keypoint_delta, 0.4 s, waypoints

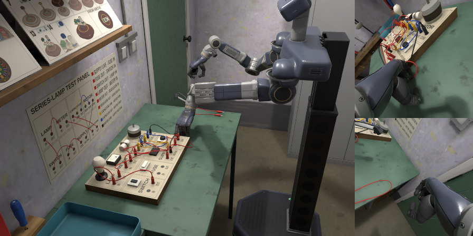R 82 714 1718, 0 100 0, -99 0 -14, 10, tips 17 29 106, 17 65 108, 6 44 74, -10 40 66, -22 39 59. L -15 870 1339, -1 100 -1, 54 1 84, 24, tips 16 -19 106, 16 -74 108, 6 -43 74, -10 -40 66, -21 -39 60. Base. Camera 874, -2 50 87, 100 5 0

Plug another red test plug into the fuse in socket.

R499501500496500499505500500t500500500i500500500m500500500r500500500l500500500 L510508518504500505499501497t500500501i501499500m499500500r500500500l501500499 B500500500
